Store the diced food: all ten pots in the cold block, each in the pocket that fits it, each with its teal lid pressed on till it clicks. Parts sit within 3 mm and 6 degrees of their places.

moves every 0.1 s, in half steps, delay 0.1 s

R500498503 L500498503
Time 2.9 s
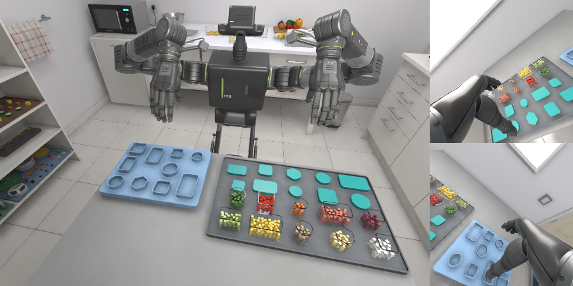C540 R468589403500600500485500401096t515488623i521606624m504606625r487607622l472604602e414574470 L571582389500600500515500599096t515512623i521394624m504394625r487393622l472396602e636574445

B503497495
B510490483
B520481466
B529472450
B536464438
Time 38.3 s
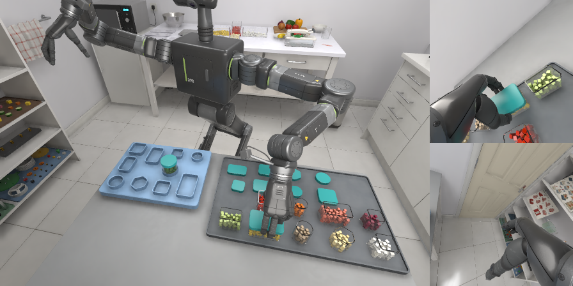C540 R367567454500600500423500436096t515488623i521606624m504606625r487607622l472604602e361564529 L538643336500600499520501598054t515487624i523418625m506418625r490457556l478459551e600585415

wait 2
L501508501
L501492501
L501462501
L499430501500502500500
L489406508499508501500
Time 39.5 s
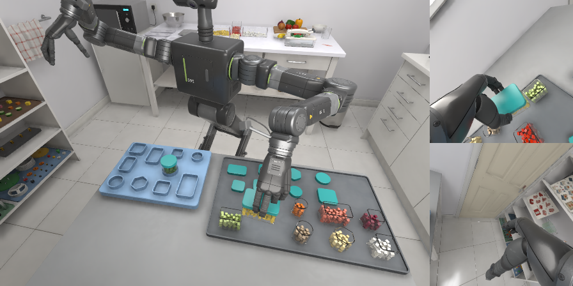C540 R367567454500600500423500436096t515488623i521606624m504606625r487607622l472604602e361564529 L529621342500600500542500591054t515487624i523418625m506418625r490457556l478459551e600583414

L423498549500556500500e485496481
L423498549501556501500e482492478
L424496548501554501500
L424498548500554500500
L421498548500554500500
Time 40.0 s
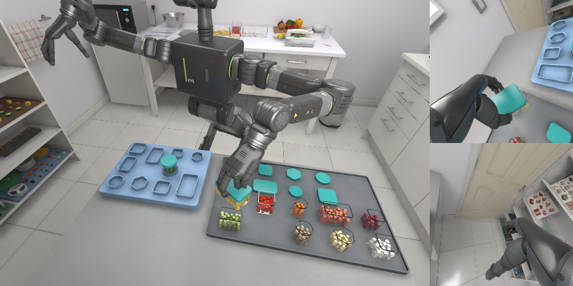C540 R367567454500600500423500436096t515488623i521606624m504606625r487607622l472604602e361564529 L510621354500600500579500561054t515487624i523418625m506418625r490457556l478459551e595582408

L421498548500554500500t502463490m500518496
L423498549501556501500
L423500549501556501500
L424510548501554501500
L426524547500554500500e440506461
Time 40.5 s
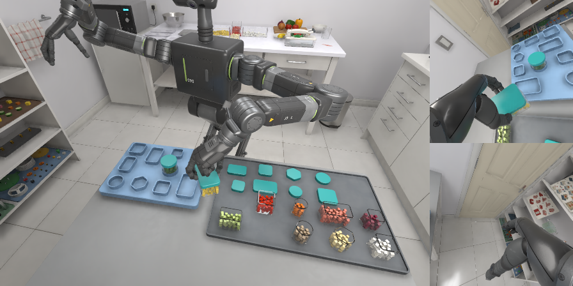C540 R367567453500600500423500436096t515488623i521606624m504606625r487607622l472604602e361564529 L491621366500600500598500518054t515487624i524418625m506418625r490457556l478459551e583584399

L433540543500548500500e447510468
L444548534500540500500
L466540525500526500500
L483526514500514500500
L496510507
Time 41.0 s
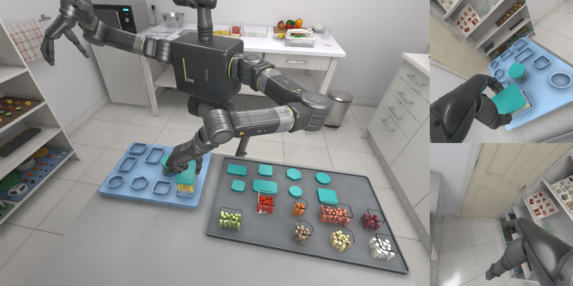C540 R367568453500600500423500436096t515488623i521606624m504606625r487607622l472604602e361564529 L477631374501600500599499484054t515487624i524418625m506418625r490457556l478459551e573587393

L500502503500502503500
hold
L501496501
hold
hold
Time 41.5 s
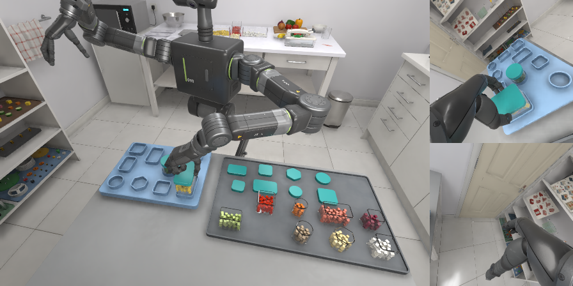C540 R367567453500600500423500436096t515488623i521606624m504606625r487607622l472604602e361564529 L476632374499600500598501482054t515487624i524418625m506418625r490457556l478459551e573587393

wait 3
L503498503497500500500
L504500504494500500500
L504502504490500501500
L504504504490500501500
L503504506493500501500
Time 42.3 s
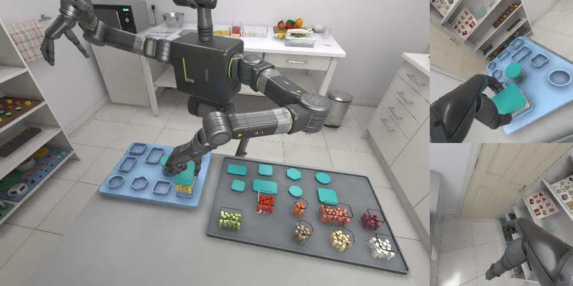C540 R367567453500600500423500436096t515488623i521606624m504606625r487607622l472604602e361564529 L477633375499600495598500482054t515487624i524418625m506418625r490457556l478459551e574587394

L503504509
L501502504500500500500
L500504500506500500500
L499506496510500499500
L500508494510500499500
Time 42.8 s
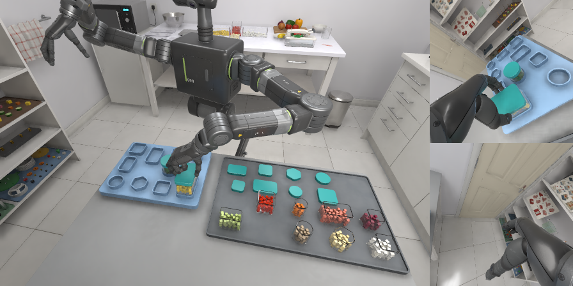C540 R367567454500600500423500436096t515488623i521606624m504606625r487607622l472604602e361564529 L477635375499600497598500482054t515487624i524418625m506418625r490457556l478459551e574588394

L500506494507500499500
L500508497
L500508500501500499500
L501508501
L501504501
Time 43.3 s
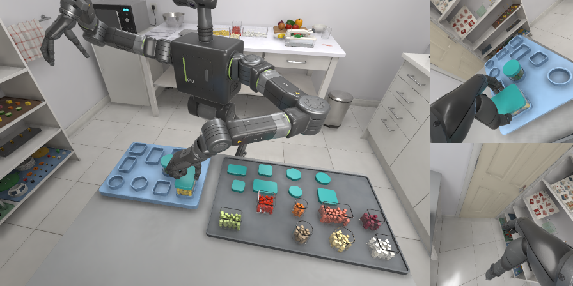C540 R367567453500600500423500436096t515488623i521606624m504606625r487607622l472604602e361564529 L477637374500600500598500482054t514487624i524418625m506418625r490457556l478459551e573589393

L501502501
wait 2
Lt502477496i499511499m500512498
L501498501t500496500i500502500m500502500
Lt500501500i500499500m500499500
Lt500501500i500499500m500499500
Lt500501500i500498500m500498500
L501496501t500502500i500498500m500498500
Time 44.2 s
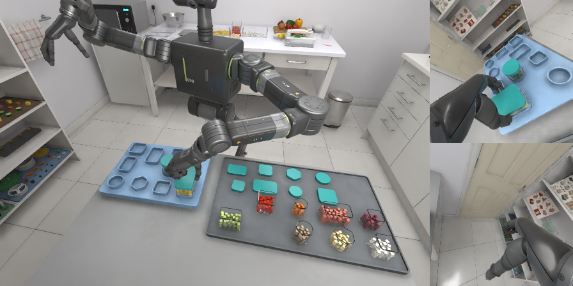C540 R367567454500600500423500436096t515488623i521606624m504606625r487607622l472604602e361564529 L477638374500600500598500482059t514490624i524416625m507416625r490457556l478459551e573589393

L503486500t500508500i500493500m500493500r500501502l501501502
L507472502t501506500i500494500m500494500r501503504l500501503
L523460500t501503500i500498500m500497500r500502506l501502506
L547456499i500502500m500502500r500501504l500500504
L582468499t500499500i500503500l500500502
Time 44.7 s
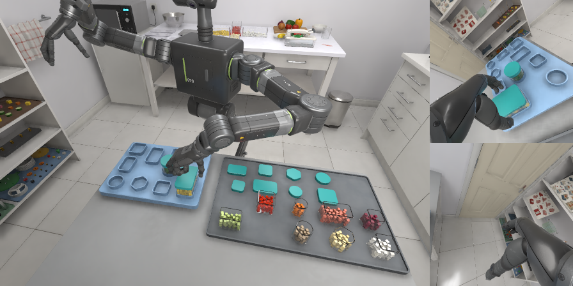C540 R367568453500600500423500436096t515488623i521606624m504606625r487607622l472604602e361564529 L481631374500600500598500482070t515495624i524411625m507411625r490460562l478460556e576587395

L609486498t500499500r500500502l500500502
L629498498t500499500
L633498497r500500502
L633498497r500500502l501500502
L632498498500498500500r500500502
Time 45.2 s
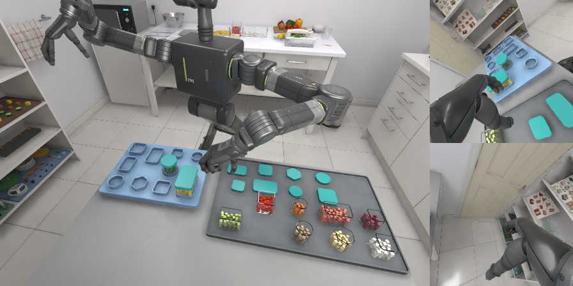C540 R367567454500600500423500436096t515488623i521606624m504606625r487607622l472604602e361564529 L511630373500600500598500482067t515494624i524413625m507412625r490460564l478460558e597585411

L632500498r500500502
L633498497
L632498495501500499500e544488566
L632500495e537494562
L632504495l500501500e530500557
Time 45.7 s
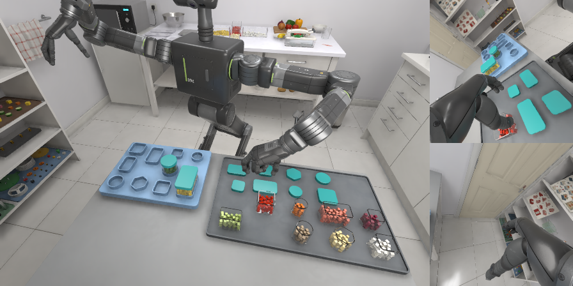C540 R367567454500600500423500436096t515488623i521606624m504606625r487607622l472604602e361564529 L544630373499600500599500484067t515494624i524413625m507412625r490460566l479460559e610582429

L629510495501498499500e523496550
L616526497
L598540498
L566538500
L535526499
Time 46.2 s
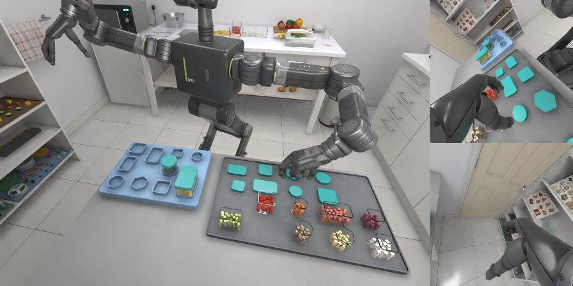C540 R368567454500600500423500436096t515488623i521606624m504606625r487607622l472604602e361564529 L571637372499600500599501484067t515494624i524413625m507412625r490460566l478461559e614581438

L513512499
hold
hold
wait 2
L496498499
L493498498
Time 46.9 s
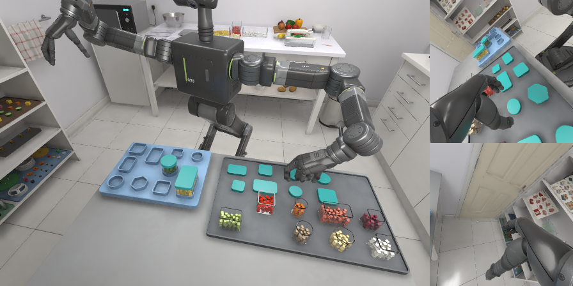C540 R368567454500600500423500436096t515488623i521606624m504606625r487607622l472604602e361564529 L573638372500600500599500484067t515494624i524413625m507412625r490460566l478461559e614581438

hold
L496498499
hold
hold
hold
L499516501t500496500i500504500m500504500
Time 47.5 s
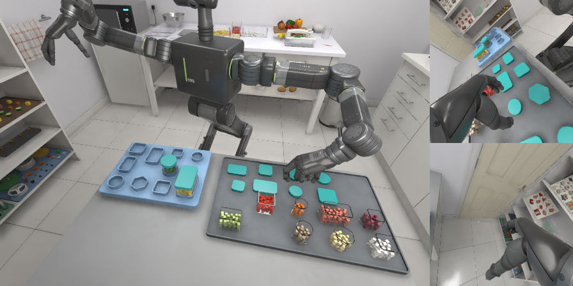C540 R368567454500600500423500436096t515488623i521606624m504606625r487607622l472604602e361564529 L573638372500600500599500484067t515494624i524413625m507412625r490460566l478461559e614581438

L499534501t500492500r500500499
L500554500t500499500i500502500m500502500r501500500
L499558499t500495500i500503500m500503500r500500499
L497554500t500501500i500501500m500501500r500500501
L497542500
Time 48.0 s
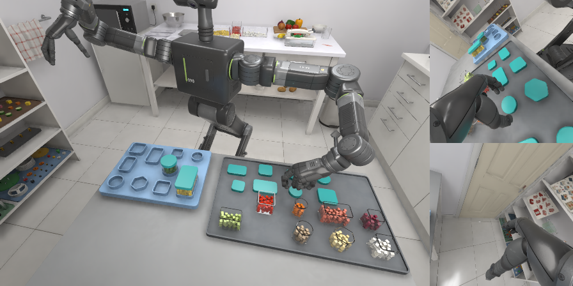C540 R368567454500600500423500436096t515488623i521606624m504606625r487607622l472604602e361564529 L573650372500600501599500484056t515488625i524417625m506417625r490460566l479461559e613581435

L500526500
L499514499
L497506500
hold
hold
